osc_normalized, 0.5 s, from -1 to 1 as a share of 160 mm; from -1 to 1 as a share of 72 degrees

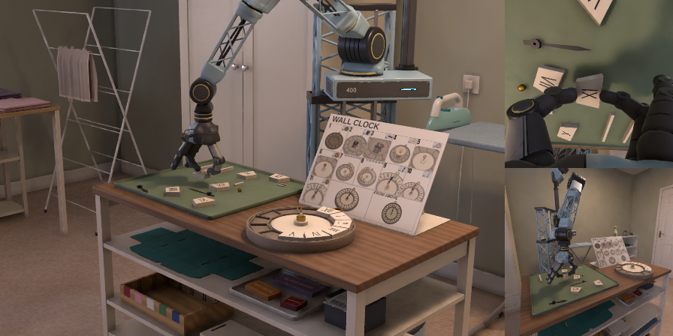R 325 -579 50, -2 -1 -100, -71 -70 2, 36, tips 0 -31 158, 30 114 166, 0 28 160, -30 108 169. Base. Camera 2711 -592 708, -96 7 -26, 7 100 0

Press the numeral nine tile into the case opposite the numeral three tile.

[0.733, 0.335, 0.083, -0.001, -0.003, -0.011, 0.73, 0.000, 0.000, 0.000, 0.000, -0.018, 0.012, 0.000, 0.000, 0.000, 0.000, -0.010, 0.006, 0.000, 0.000, 0.000]
